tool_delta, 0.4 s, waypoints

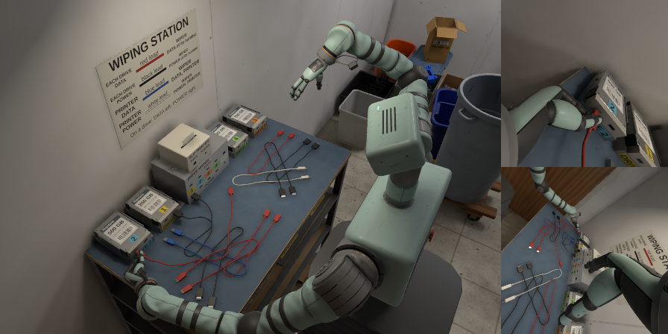R 182 768 1091, -9 98 15, -85 0 -53, 81, tips 13 -10 103, 18 89 104, 3 90 105. L -349 1102 686, 6 9 99, 89 -45 -1, 0, tips 26 -28 105, 15 -39 104, 6 -38 54. Base. Camera 1132, 0 71 70, 100 0 0

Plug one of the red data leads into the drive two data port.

R498500501500500500500t500500500 L503501504500496486500t489478493i502511495m500500499 B500500500
